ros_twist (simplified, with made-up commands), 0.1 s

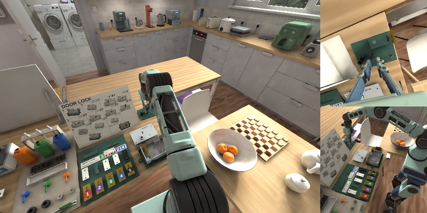R 693 -70 64, 0 1 -100, 2 -100 -1, 20. Base. Camera -4 104 771, 67 -27 -69, -37 -93 0

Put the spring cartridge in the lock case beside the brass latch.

twist: {linear: {x: 0.001, y: 0.000, z: -0.081}, angular: {x: 0.00, y: 0.00, z: 0.00}}
gripper: {position: 0.018}
cmd_vel: {linear: {x: 0.000, y: 0.000}, angular: {z: 0.00}}
